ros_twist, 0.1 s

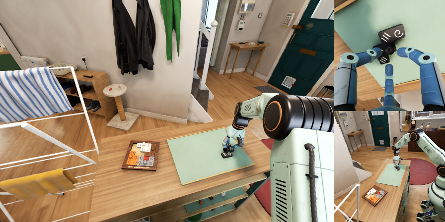R 536 -169 893, -1 0 -100, 62 78 0, 36, tips 0 -26 147, 22 13 147, -23 13 147. Base. Camera 58 208 1532, 78 -2 -62, -2 -100 0

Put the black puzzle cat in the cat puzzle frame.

twist: {linear: {x: 0.000, y: 0.005, z: -0.075}, angular: {x: 0.00, y: 0.00, z: 0.00}}
gripper: {position: 0.036}
thumb: {thumb_x: 0.000, thumb_y: 0.000, thumb_z: 0.000}
index: {index_x: 0.000, index_y: 0.000, index_z: 0.000}
middle: {middle_x: 0.000, middle_y: 0.000, middle_z: 0.000}
cmd_vel: {linear: {x: 0.000, y: 0.000}, angular: {z: 0.00}}
